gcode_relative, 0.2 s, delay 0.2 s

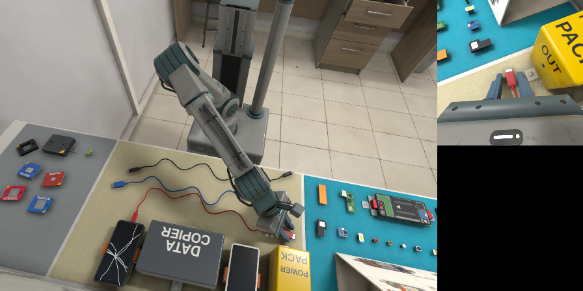R 529 288 18, 17 62 -77, 96 -27 0, 28. Base. Camera 754 95 700, -56 -7 -82, -21 97 6

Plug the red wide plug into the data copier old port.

G91 G1 X0.1 Y-0.1 Z-0.4 A0.0 B0.0 C0.4 S28.5
